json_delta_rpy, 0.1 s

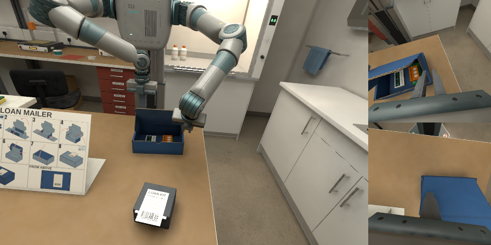R 460 51 951, 0 0 -100, 7 100 0, 0. L 541 269 932, -61 3 -79, 12 99 -6, 18. Base. Camera 1227 206 1388, -85 6 -52, 1 100 9

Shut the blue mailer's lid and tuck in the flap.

{"right": {"position": {"x": -0.3, "y": 0.6, "z": 0.1}}, "left": {"position": {"x": 22.7, "y": 0.0, "z": -6.4}, "rotation": {"roll": 0.5, "pitch": -10.2, "yaw": 1.4}, "grip": 0.00}}
